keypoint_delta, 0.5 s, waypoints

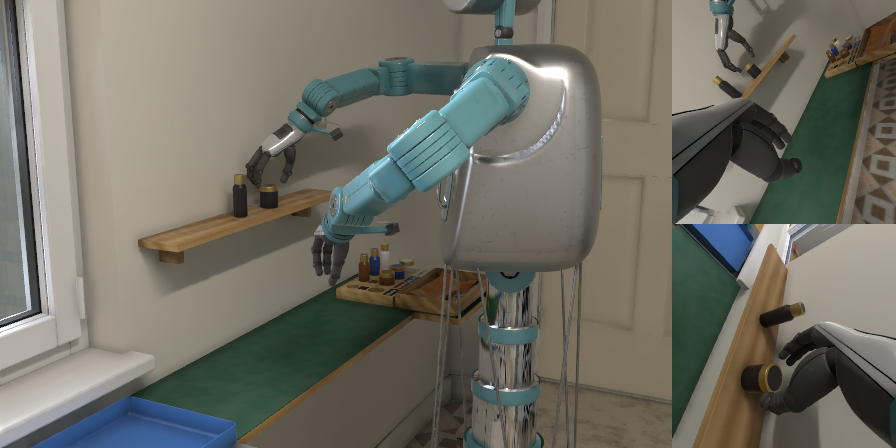R -154 302 1884, -22 93 30, -80 0 -60, 57, tips 15 11 124, 21 83 125, 4 83 125. L -17 435 1547, -10 97 24, 36 26 -90, 26, tips 15 -27 124, 21 -67 125, 4 -68 125. Base. Camera 678, 0 21 98, 100 1 0

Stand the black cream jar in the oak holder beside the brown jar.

R498520500t500500500i500499500m500499500 L500500500501501496498498504t500500500i500500500m500500500 B500500500
